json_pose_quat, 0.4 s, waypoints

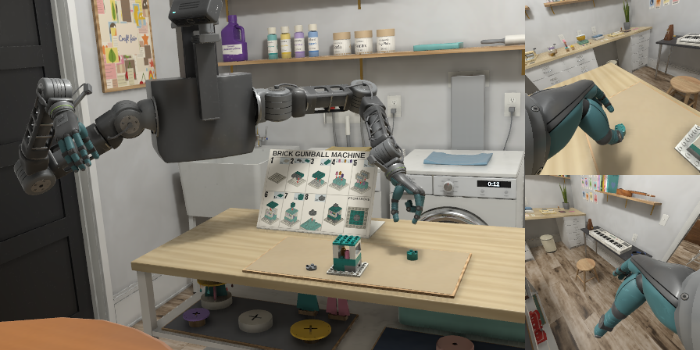R 380 -382 393, 11 41 -91, 97 -26 0, 96, tips 15 -12 123, 21 106 124, 4 106 125, -13 107 122. L 477 471 125, 23 -31 -92, -86 -51 -4, 26, tips 15 -18 124, 15 -76 125, 7 -43 74, -10 -40 66. Base. Camera 1935 -416 645, -93 29 -21, 31 95 -7
{"right": {"position": [0.380, -0.382, 0.393], "rotation": [0.131, -0.774, -0.596, -0.170], "gripper": 0.096, "thumb": [0.015, -0.012, 0.123], "index": [0.021, 0.106, 0.124], "middle": [0.004, 0.106, 0.125], "ring": [-0.013, 0.107, 0.122]}, "left": {"position": [0.477, 0.471, 0.125], "rotation": [0.081, 0.851, -0.486, 0.182], "gripper": 0.026, "thumb": [0.015, -0.018, 0.124], "index": [0.015, -0.076, 0.125], "middle": [0.007, -0.043, 0.074], "ring": [-0.010, -0.040, 0.066]}, "base": [0.000, 0.000, 0.000]}

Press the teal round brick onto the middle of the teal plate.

{"right": {"position": [0.380, -0.383, 0.393]}, "left": {"position": [0.482, 0.495, 0.085], "rotation": [0.087, 0.895, -0.389, 0.200], "gripper": 0.027, "middle": [0.007, -0.043, 0.075], "ring": [-0.010, -0.040, 0.067]}}
